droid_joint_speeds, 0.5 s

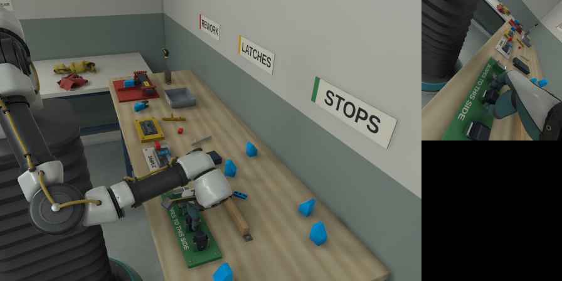R joints 3 47 94 84 -89 -78, 360 -380 44, 0 0 -100, 13 99 0, 24, tips 15 27 124, 24 66 125, 7 66 125, -10 42 56, -22 42 51. Torso joints 456. Base. Camera 81 -967 710, 42 74 -52, 87 -48 2

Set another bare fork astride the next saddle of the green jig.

[0.00, 0.00, 0.00, 0.00, 0.00, 0.00, 0.60, 0.000, -0.014, 0.000, 0.000, 0.016, 0.000, 0.000, 0.016, 0.000, 0.001, -0.003, 0.015, -0.001, -0.005, 0.012, 0.000, 0.000, 0.000, 0.000]
